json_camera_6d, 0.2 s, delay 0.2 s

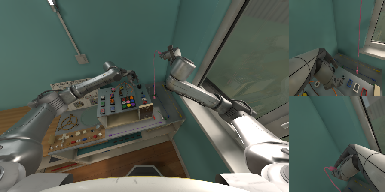R 108 -246 571, -58 -28 76, 72 -61 32, 2, tips 16 37 134, 17 61 136, 7 49 68, -11 47 60. L -65 -103 765, 44 70 56, -36 71 -60, 22, tips 14 -24 134, 16 -77 136, 7 -47 80, -11 -43 71. Base. Head 0 49. Camera 1636, 0 -66 -75
{"right": {"position": [0.108, -0.246, 0.571], "rotation": [-0.376, -0.739, -0.559, 0.722, -0.612, 0.323], "gripper": 0.002, "thumb": [0.016, 0.037, 0.134], "index": [0.017, 0.061, 0.136], "middle": [0.007, 0.049, 0.068], "ring": [-0.011, 0.047, 0.060]}, "left": {"position": [-0.065, -0.103, 0.765], "rotation": [0.820, -0.063, -0.570, -0.365, 0.709, -0.603], "gripper": 0.022, "thumb": [0.014, -0.024, 0.134], "index": [0.016, -0.077, 0.136], "middle": [0.007, -0.047, 0.080], "ring": [-0.011, -0.043, 0.071]}, "base": [0.000, 0.000, 0.000], "head": [0.001, 0.850]}

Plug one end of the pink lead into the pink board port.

{"right": {"position": [0.101, -0.296, 0.493], "rotation": [-0.377, -0.739, -0.558, 0.722, -0.612, 0.322], "gripper": 0.000, "thumb": [0.016, 0.045, 0.132], "index": [0.018, 0.052, 0.133], "middle": [0.007, 0.049, 0.068], "ring": [-0.011, 0.046, 0.060]}, "left": {"position": [-0.026, -0.106, 0.789], "rotation": [0.791, -0.030, -0.612, -0.428, 0.688, -0.586], "gripper": 0.022, "thumb": [0.015, -0.024, 0.134], "index": [0.016, -0.077, 0.135], "middle": [0.007, -0.047, 0.080], "ring": [-0.011, -0.043, 0.071]}, "base": [0.000, 0.000, -0.001], "head": [-0.001, 0.850]}
